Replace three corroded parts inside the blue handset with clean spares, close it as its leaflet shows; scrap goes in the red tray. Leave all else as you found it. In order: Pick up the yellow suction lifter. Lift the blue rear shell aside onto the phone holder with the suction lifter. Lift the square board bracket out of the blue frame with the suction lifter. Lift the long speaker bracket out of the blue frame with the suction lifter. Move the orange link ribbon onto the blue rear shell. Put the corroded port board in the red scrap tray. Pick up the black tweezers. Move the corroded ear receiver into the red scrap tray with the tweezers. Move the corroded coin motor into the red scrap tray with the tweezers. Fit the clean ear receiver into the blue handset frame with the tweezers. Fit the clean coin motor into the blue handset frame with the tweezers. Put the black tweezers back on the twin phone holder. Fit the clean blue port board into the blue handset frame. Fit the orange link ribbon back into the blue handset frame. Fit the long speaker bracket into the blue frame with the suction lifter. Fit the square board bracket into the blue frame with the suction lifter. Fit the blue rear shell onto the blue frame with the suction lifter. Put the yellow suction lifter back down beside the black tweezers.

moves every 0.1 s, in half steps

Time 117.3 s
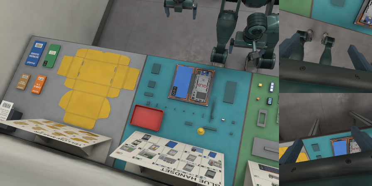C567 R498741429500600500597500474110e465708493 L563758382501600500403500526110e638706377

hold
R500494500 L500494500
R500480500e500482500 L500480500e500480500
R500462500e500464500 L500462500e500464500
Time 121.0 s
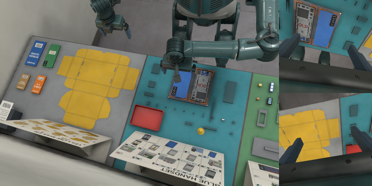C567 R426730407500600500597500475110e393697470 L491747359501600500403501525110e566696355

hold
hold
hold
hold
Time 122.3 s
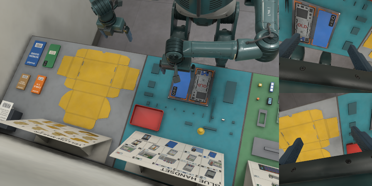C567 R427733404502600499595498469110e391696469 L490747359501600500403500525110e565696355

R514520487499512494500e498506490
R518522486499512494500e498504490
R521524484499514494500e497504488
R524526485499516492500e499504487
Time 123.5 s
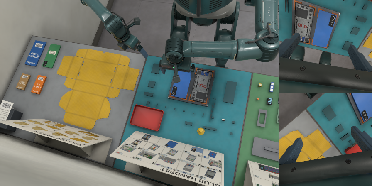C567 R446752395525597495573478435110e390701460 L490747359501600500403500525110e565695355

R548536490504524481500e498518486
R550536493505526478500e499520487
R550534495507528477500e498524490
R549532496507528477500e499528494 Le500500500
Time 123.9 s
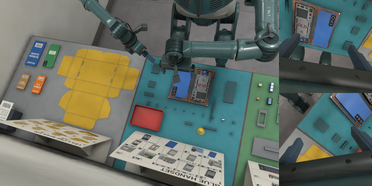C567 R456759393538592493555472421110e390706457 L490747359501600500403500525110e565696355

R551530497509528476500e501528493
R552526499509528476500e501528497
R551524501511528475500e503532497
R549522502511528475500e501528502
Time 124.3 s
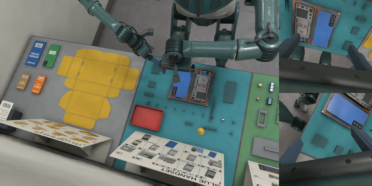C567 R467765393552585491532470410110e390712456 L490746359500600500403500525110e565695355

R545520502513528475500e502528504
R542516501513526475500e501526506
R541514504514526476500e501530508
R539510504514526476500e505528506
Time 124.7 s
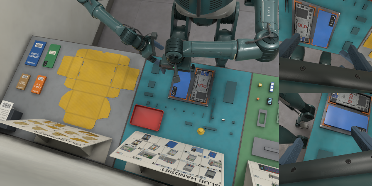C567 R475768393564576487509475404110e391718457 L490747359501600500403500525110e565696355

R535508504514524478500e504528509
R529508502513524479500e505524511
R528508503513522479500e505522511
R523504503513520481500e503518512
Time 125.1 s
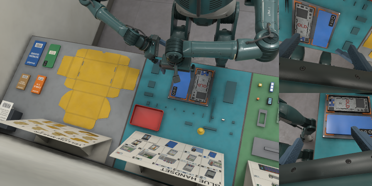C567 R482770394572567482490485402110e392723459 L490747359501600500403500525110e565696355

R521502502512520484500e506518508
R518502501511518484500e503516512
R516504502510516487500e502514510
R512502501508512488500e504512509
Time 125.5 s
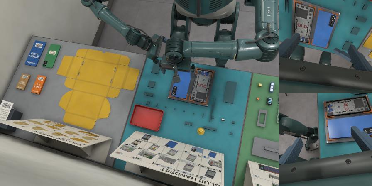C567 R485771394576561478477494403110e392727461 L490747359501600500403500525110e565696355

R510500502507510490500e503508507
R507502501508508492500e501506506
R506500499504506494500
R503500501503504497500
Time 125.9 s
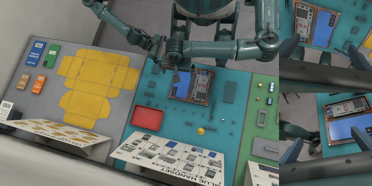C567 R487770394578557476471499404110e393728462 L490747359501600500403500525110e565696355

hold
hold
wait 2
L496500506503498503500
L490502513508494508500
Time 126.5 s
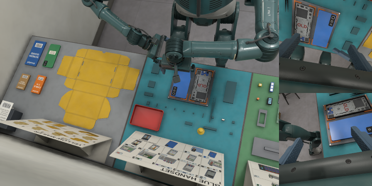C567 R487771395578558476471500404110e393728462 L490747360500600501403500525110e565696355

L484502523514488511500e504506498
L478502529522484514500e508502499
L471498539528478518500e512508497
R502500499 L464494547534472522500e514514496
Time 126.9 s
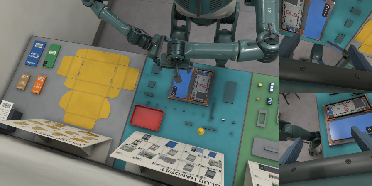C567 R487770395578558476471500404110e393728462 L486747365489598514402487513110e567697354

L458486554542466525500e520518496
L453474556549460526500e520520496
L448460556558454527500e524518496
L444446551568450524500e523520497
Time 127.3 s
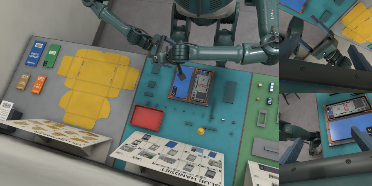C567 R487771395578558476471500404110e393728462 L476742377465585540407472478110e570701353

L444432540576444523500e527524497
L445418524583440520500e527530497
L447406504591436517500e531532497
L450400481601434514500e532532499
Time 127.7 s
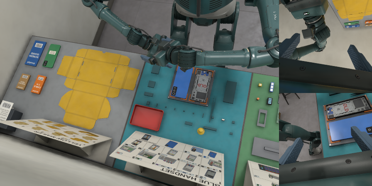C567 R487770395578558476471500404110e393728462 L465725383433548557431489428110e576706353

L460402454606434512500e535528500
L468406424615434508500e536532502
L481418399621434505500e537536503
L495438375624436504500e535530504
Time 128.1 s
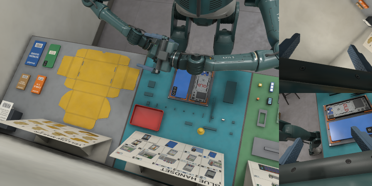C567 R487770395578558476471500404110e393728462 L458708371410508543465544417110e583711353

L512468359626438503500
L525496351626440503500
L541526350626442503500
L555558357626440503500
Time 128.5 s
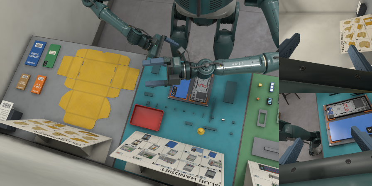C567 R487771395578558476471500404110e393728462 L462704339401490489491599486110e590717354

L566586372623440502500
L575606394617442503500
L582618419610442501500e532524512
L588626443602444498500e527520512
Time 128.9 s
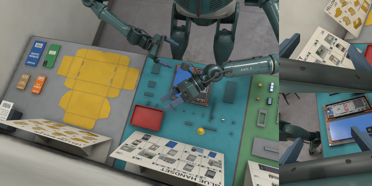C567 R487771395578558476471500404110e393728462 L477725316415517450480576561110e597723357

L589626465594446495500e525514511
L586620486584448493500e522512510
L582610503574450489500e517510508
L577596516565456489500e514508507
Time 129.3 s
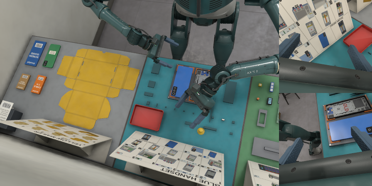C567 R487771395578558476471500404110e393728462 L495750312437555444454531583110e602726359

L572584523558460487500
L565570528549464487500
L556556532541470488500
L548546529535476489500
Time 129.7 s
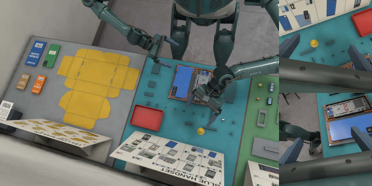C567 R487771395578558476471500404110e393728462 L509765318457578455434507575110e605728360

L539536524528480490500
L528524518520486491500
L517514514513492494500
L508506508505496498500
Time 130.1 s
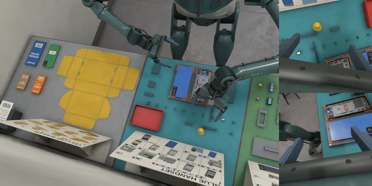C567 R487771395578558476471500404110e393728462 L515770322466587463426500568110e606728361

hold
hold
R500500500500500500460 L499506494500500500460
R500500500500500500460 L490528467500500500460
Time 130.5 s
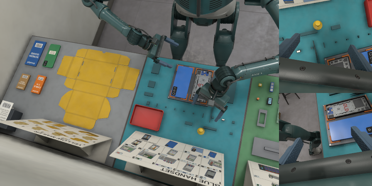C567 R487771395578558476471500404109e393728462 L515771322467587464426500567106e606728361

R500500500500500500460 L480552436500502500460
R499500498500500500460 L476566421500502500460
R500500500500500500460 L477562425498500501460
R500500500500500500460 L486538454498500501460
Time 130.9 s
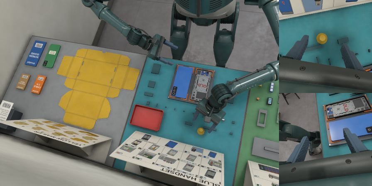C567 R487771394578558476471500404073e393728462 L511783308467587464426500568070e597733360

R500500500500500500460 L494514483498500501460
R500500500500500500460
R500500500499500498460
R500500500499500498460
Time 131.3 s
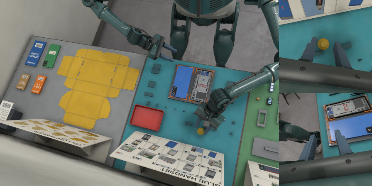C567 R487771394578557476471500404037e393728462 L510785306466587463426500568034e596734359

R500500500500500500463
hold
hold
hold
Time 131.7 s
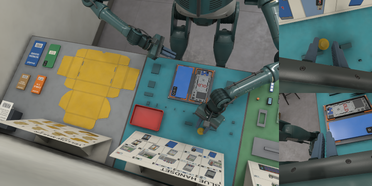C567 R487771394578557476471500404001e393728462 L510785306466587463426500568030e596734359

L500516500
L499532498
L500538500
L500532500
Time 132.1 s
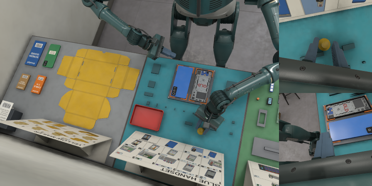C567 R487771394578557476471500404000e393728462 L510789305466587463426500567030e595736360

L500520500
hold
hold
hold
L501500502502500499470
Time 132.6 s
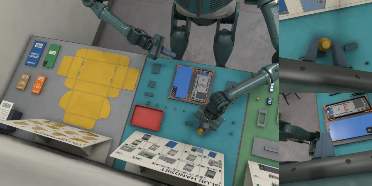C567 R487771394578557476471500404000e393728462 L510792305466587463426500568030e595737361

hold
hold
hold
hold
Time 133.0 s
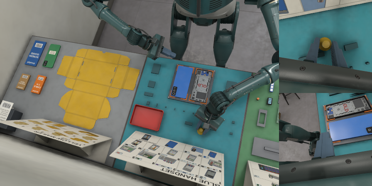C567 R487771394578557476471500404000e393728462 L510792306467587464426500568022e595737360

hold
hold
hold
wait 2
R506506499 L499492498
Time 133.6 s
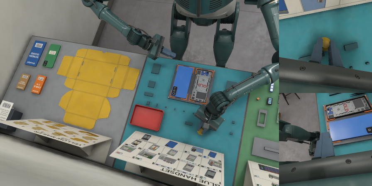C567 R487771394578557476471500404000e393728462 L510792306467587464426500568014e595737360

R513512499 L498480501
R516514497 L498454514500502500500e510476493
R514514498 L497436532500504500500e519470494
R516516497 L493448562500508500500e526480499
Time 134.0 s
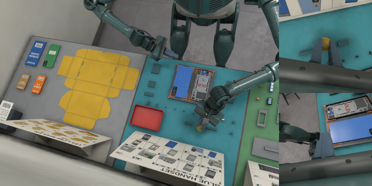C567 R490774394578557476471500404000e394732460 L510782310466587464428500569014e597733359

R516516497 L488474591500512500500e527496506
R516514497 L486492607500516500500
R514514498 L484496612502516499500
R514516498 L485498614502516499500
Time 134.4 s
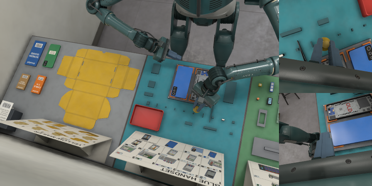C567 R493777393578557476471500404000e395736458 L507780332462587468435500576014e602733361

R514516498 L485498614502516499500
R517514499502500499500 L484498617502516499500
R516514497 L483498615500516500500e492510501
R516516497 L482498613500516500500e484510498
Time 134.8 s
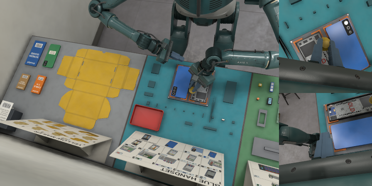C567 R497780393579557476471501404000e397740455 L504779356459587472444500583014e602736362

R514516498 L484500608502514499500
R513516499 L484502597502514499500
R509516496 L485506583500512500500
R507516497 L484510566501508502500
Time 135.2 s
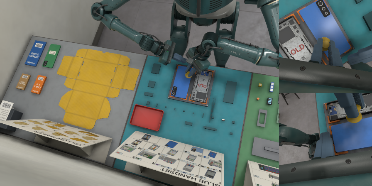C567 R499783392579557476471501404000e399743454 L501780375457587477452500588014e596740362

R505516496 L482516552503506501500
R501518497 L482520534
R501518497 L482522523
L490514511
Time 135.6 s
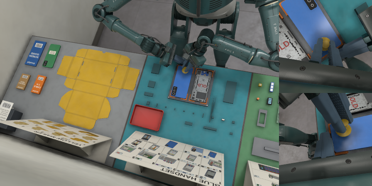C567 R500787391579557476471501404000e400745453 L497784382456587479454499589014e590745363

L495504504
hold
hold
R497508499 L500508500
R497516497501500502500 L503516501499500498500
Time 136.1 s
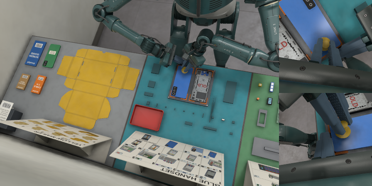C567 R499788391578557476471501404000e400745453 L497785382456587478454499589014e590745364

R498514495 L503520501
R496504491 L500518500497500499500
R496500491 L499512498
R499500492 L500504500
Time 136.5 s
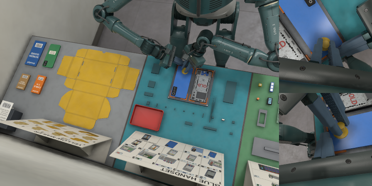C567 R499789390578558477471501404000e401746453 L497787382456587477454500589014e590747365

R499502492 L502498499
R499504492 L502490499e497488493
L499482498
R497506493 L498476496
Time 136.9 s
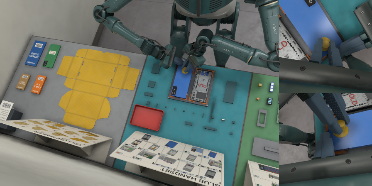C567 R499789390579558478472501404000e401746453 L498785382457587477454500589014e589745363

L498486496
hold
hold
hold
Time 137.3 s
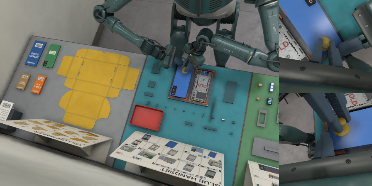C567 R499789390579558478472501404000e401746453 L497784382457587477454500589014e589744363

R498502501 L523494483
R501500508 L550490469500500500500
R502500510 L579490461
R502498505 L593500463
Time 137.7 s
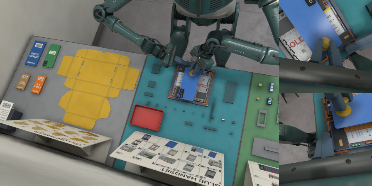C567 R499789392578558477471501404000e401746453 L509782376457587477454500589014e600741364

L602504459
L608506458e626448551
L608506458e617442562
L608506458e609438572
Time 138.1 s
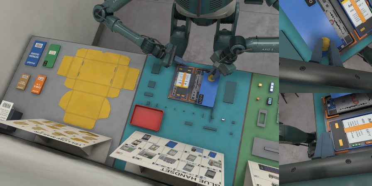C567 R499789392578558477471501404000e401746454 L531783367457587478454500589014e627731374

L607506459
R500500500 L605506460499498498500
R500496500 L592512466
R500490500 L571520473
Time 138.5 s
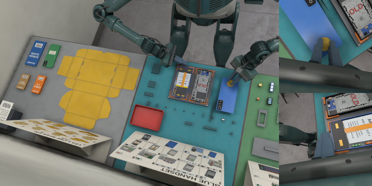C567 R499788392578558477471501404000e401746454 L551785359457588477453500588014e644720390

R500484500 L539536485
R499480498 L514544496503500501500
R495486489 L503530501513500505500
R492494477 L504514500524500509500
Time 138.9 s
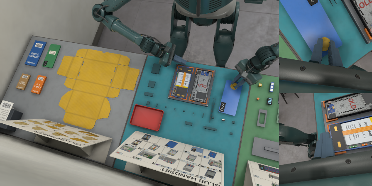C567 R499785390578558477471501404000e400745453 L554790358454587481454495588014e646719393

R491500469 L506512499532498512500
R490500467 L507512497534498513500
R489500470 L507512497534500513500
R489500470 L505512496529500511500
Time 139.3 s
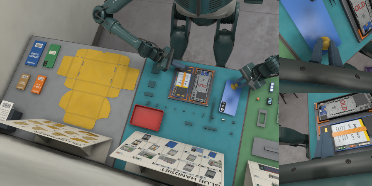C567 R496785384578558477471501404000e401745450 L555789357444583500456470585014e646718394

R489500470 L503510497520500506500
R489500470 L499508498
R489500470 L497494499
R489500470 L496480502
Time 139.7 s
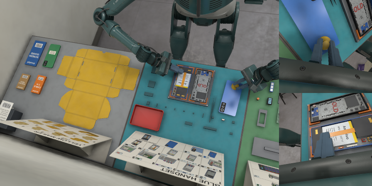C567 R494785378578558477471501404000e401746447 L555788357443582505456465583014e646718393

R487500471 L489470500500500500500
R489500474 L478470499497500499500
R489506476 L455476498494500496500
R494510481 L435484496489500494500
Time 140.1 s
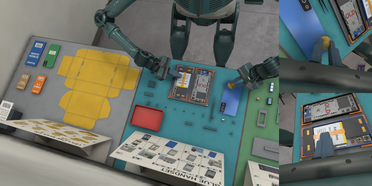C567 R492786373578558477471501404000e402747445 L549783356444583502455468583014e644718391

R494516487 L412490495486500493500e454518435
R494520492 L402492496486500493500
R494526496 L395494496483500492500
R497526499 L395494496483500492500
